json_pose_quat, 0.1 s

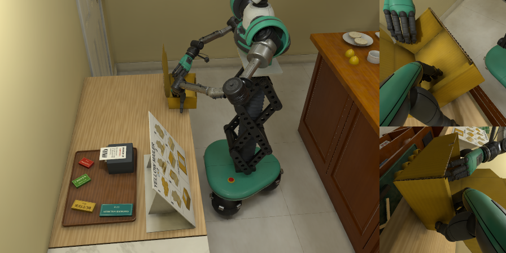R 409 -104 929, 66 4 -75, 7 99 11, 11, tips 16 40 124, 21 67 124, 4 66 125, -12 66 121, -27 67 110. L 401 120 901, 2 6 -100, 8 100 6, 96, tips 15 12 123, 21 -104 125, 4 -106 126, -13 -107 121, -28 -104 102. Base. Camera 501 1681 2126, -7 -75 -66, -100 9 0
{"right": {"position": [0.409, -0.104, 0.929], "rotation": [0.353, 0.052, 0.933, 0.041], "gripper": 0.011, "thumb": [0.016, 0.040, 0.124], "index": [0.021, 0.067, 0.124], "middle": [0.004, 0.066, 0.125], "ring": [-0.012, 0.066, 0.121], "little": [-0.027, 0.067, 0.110]}, "left": {"position": [0.401, 0.120, 0.901], "rotation": [0.007, 0.040, 0.999, 0.028], "gripper": 0.096, "thumb": [0.015, 0.012, 0.123], "index": [0.021, -0.104, 0.125], "middle": [0.004, -0.106, 0.126], "ring": [-0.013, -0.107, 0.121], "little": [-0.028, -0.104, 0.102]}, "base": [0.000, 0.000, 0.000]}

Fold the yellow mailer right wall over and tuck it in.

{"right": {"position": [0.409, -0.099, 0.926], "rotation": [0.351, 0.042, 0.935, 0.007], "gripper": 0.010, "thumb": [0.016, 0.042, 0.123], "middle": [0.004, 0.067, 0.125], "ring": [-0.012, 0.068, 0.121], "little": [-0.027, 0.068, 0.110]}, "left": {"position": [0.400, 0.124, 0.893], "rotation": [0.003, 0.040, 0.998, 0.047], "index": [0.021, -0.106, 0.125], "middle": [0.004, -0.100, 0.127]}}
